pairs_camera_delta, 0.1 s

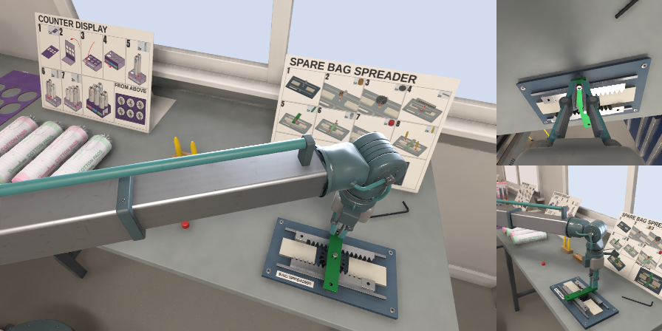R 204 142 626, -2 66 75, 89 35 -29, 8. Base. Camera 617, 2 -66 -75

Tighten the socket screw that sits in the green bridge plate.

position x=+0 y=+0 z=+0 rotation rx=+0.0 ry=+0.1 rz=+0.1 grip=+14
